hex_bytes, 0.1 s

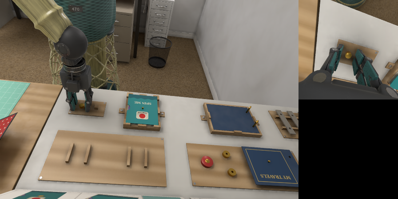R -173 515 480, 1 100 -1, 100 -1 1, 38. Camera 540, 9 69 71, 99 -13 0

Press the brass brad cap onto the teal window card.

800800800800800800A90
